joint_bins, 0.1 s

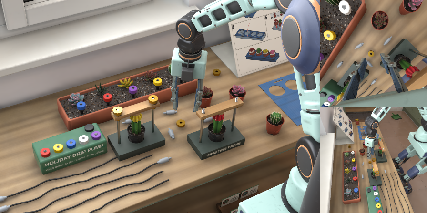R joints 14 33 28 104 -20 47 -120, 512 64 98, 0 1 -100, -61 -80 -1, 49. Torso joints 291. Base. Camera -477 704 1183, 64 -36 -68, -47 -88 2

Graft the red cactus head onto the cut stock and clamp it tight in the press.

126 133 127 127 125 125 126 90 128 128 128 128
